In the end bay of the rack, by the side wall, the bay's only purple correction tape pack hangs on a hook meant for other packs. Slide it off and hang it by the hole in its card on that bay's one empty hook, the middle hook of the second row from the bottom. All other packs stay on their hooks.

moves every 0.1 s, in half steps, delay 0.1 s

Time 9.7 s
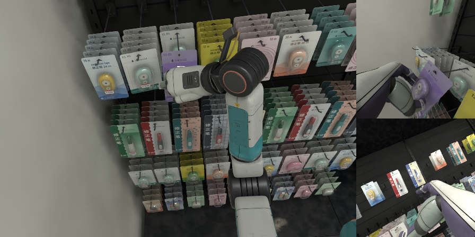C548 R616571344428520566557464573093t515490622i521603619m504605623r487605619l472601598e692630303 L490617386489574566599509507042t515481622i523424623m506426623r492471564l483469556e526664336

L501490490e508492503
L501490488e508496501
L499492486504500500500
L499494484508498501500
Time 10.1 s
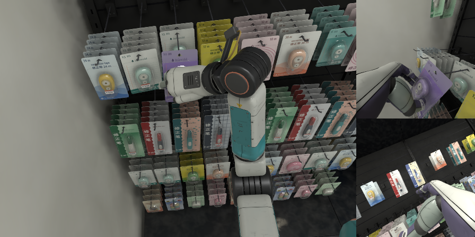C548 R616571344428520566557464573093t515490622i521603619m504605623r487605619l472601598e692631303 L490615384489574566599509507042t515481622i523424623m506426623r492471564l483469556e528662336

L500500480510496503500e492520495
L502506478514494503500t500483496r499500498e487530491
L510522479514492501500e491544483
L524542482510490501500e506554476
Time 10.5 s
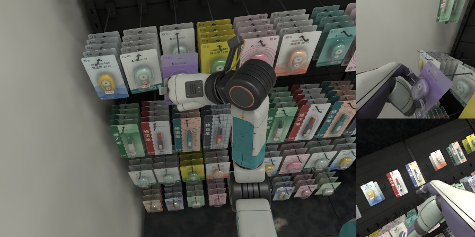C548 R616571344428520566557464573093t515490622i521603619m504605623r487605619l472601598e692631303 L490616380485568572599510511042t515481622i523424623m506426623r492471564l483469556e527666335

R502500498 L535566487506492501500e511570465
L541582492506496501500e502582454
L541590496506498501500e487586447
R498500502 L538598501506500501500e475582442
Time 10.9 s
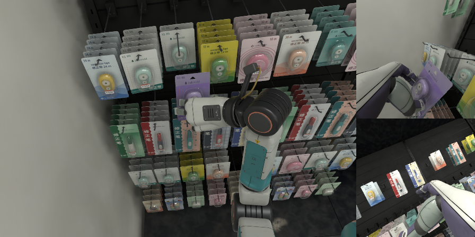C548 R616571343428520566558464573093t515490622i521603619m504605623r487605619l472601598e693631302 L498631377481563575598510516042t514481622i523424623m506425623r492471564l483469556e528681327

R498500502 L536598503506500499500e467576439
L534596501504502498500e474568435
L534596501504504500500e490564429
L536596501504504500500e503560426
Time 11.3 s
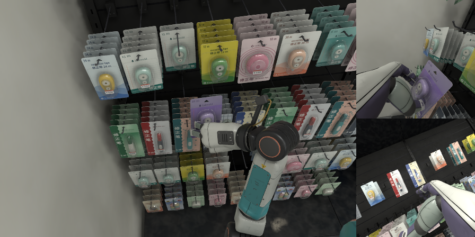C548 R616571344428520566557464573093t515490622i521603619m504605623r487605619l472601598e692631303 L506653378482560578598509516042t514481622i523424623m506425623r492471564l483469556e522698314

L536596499502504498500e505554426
L534596499500506498500e505546426
L534596499500506498500e496538431
L534596499500506498500e485532438
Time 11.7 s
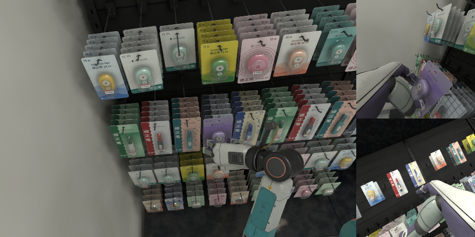C548 R616571344428520566557464573093t515490622i521603619m504605623r487605619l472601598e692631303 L514674378485559580599508513042t514481622i523424623m506425623r492471564l483469556e523710297

L532596499498506500500e487526443
L532596499496506498500e495522445
L532594497496506498500e501518450
L534596497494508497500e502516454
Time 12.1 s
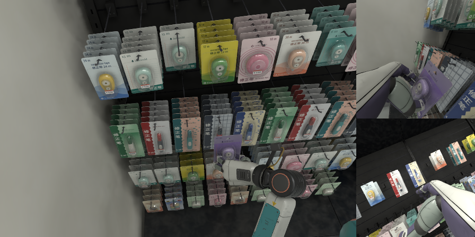C548 R616571344428520566557464573093t515490622i521603619m504605623r487605619l472601598e692631303 L521695378489560579599507508042t514481622i523424623m506425623r492471564l483469556e521716284

L532596497492508497500e502512458
L532594497492508495500e499508466
L534594497492508495500e480504482
R500498498 L532594497490508495500e475502492
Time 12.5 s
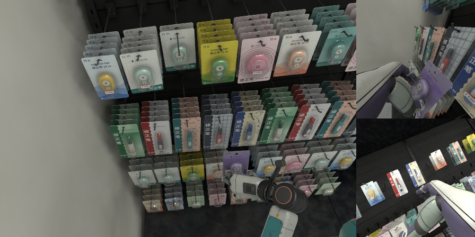C548 R616571344428520566557464574093t515490622i521603619m504605623r487605619l472601598e692631303 L529717378495564577600505503042t514481622i523424623m506425623r492471564l483469556e521719275

L532594497488510495500e474500502
L534592497489510493500t502484497m500510497l500500501e484500501
L532584501489510493500e498500500
L528574501489508491500e495498508
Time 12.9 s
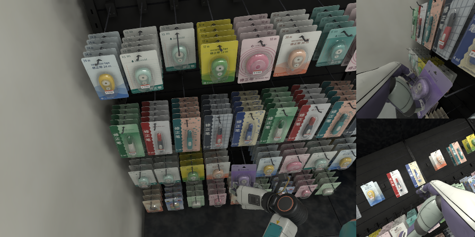C548 R616571344428520566557464573093t515490622i521603619m504605623r487605619l472601598e692631303 L536738377502570572600501496042t515481622i523424623m506426623r492471564l483469556e516719275

R500500498 L522560502491506491500e489496515
L516548505495506493500e493496511
L512534505497504494500
L508520503496504496500
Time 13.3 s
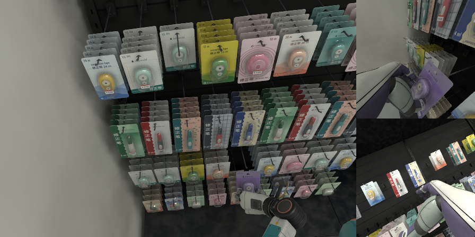C548 R616571344428520566557464573093t515490622i521603619m504605623r487605619l472601598e692631303 L541750378509573568600496491042t515481622i523424623m506426623r492471564l483469556e515719277

L504510502
L502502502
L502498500500500498500
L500498500
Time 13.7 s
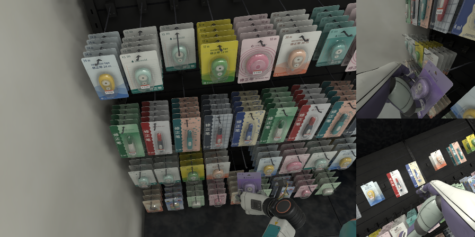C548 R616571344428520566557464573093t515490622i521603619m504605623r487605619l472601598e693631303 L542753378511574566599494490042t515481622i523424623m506426623r492471564l483469556e516718277

hold
L499500510502500500500
L497500528506498501500
L499500534508498501500
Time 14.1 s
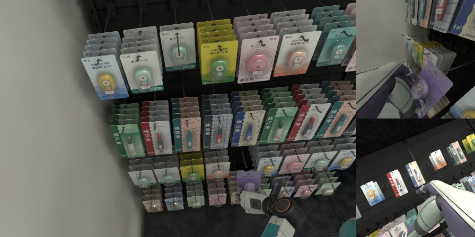C548 R616571344428520566557464573093t515490622i521603619m504605623r487605619l472601598e692631303 L542753380512573567599493490042t515481622i523424623m506426623r492471564l483469556e516718277

R500498500 L499502534
L498506526
L496506520
L497508512
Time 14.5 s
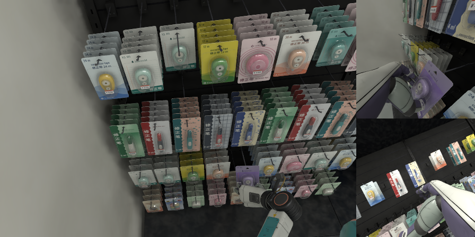C548 R616571344428520566557464573093t515490622i521603619m504605623r487605619l472601598e693631302 L542754387511571569599494490042t515481622i523424623m506426623r492471564l483469556e518717282

L499508512
L501510516504500500500
L498512520510500501500t500483496
L500516524518500502500
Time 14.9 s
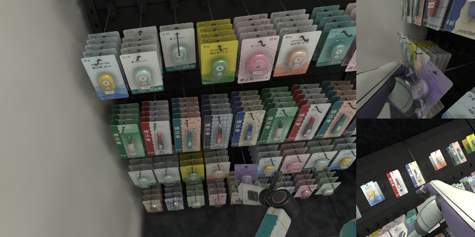C548 R616571344428520566557464573093t515490622i521603619m504605623r487605619l472601598e692631303 L542756390511570571599494491042t515481622i523424623m506426623r492471564l483469556e519716285

L501516530528496503500e508492521
L501512532530494503500
L499508528526496502500
L500506522522496502500
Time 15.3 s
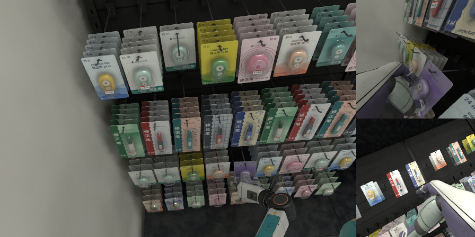C548 R616571344428520566557464573093t515490622i521603619m504605623r487605619l472601598e693631303 L541759398507555583600498493042t515481622i523424623m506426623r492471564l483469556e521715289

L500506520520496502500
L501504516514498501500e523494512
hold
hold
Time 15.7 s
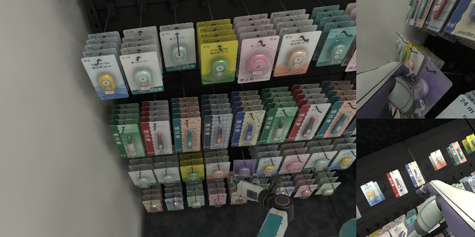C548 R616571344428520566557464573093t515490622i521603619m504605623r487605619l472601598e693631303 L541760402505544589600500494042t515481622i523424623m506426623r492471564l483469556e525713293

hold
hold
R500500500 L502500500500500500500
Lt501487498i500505500m500508498r500500499
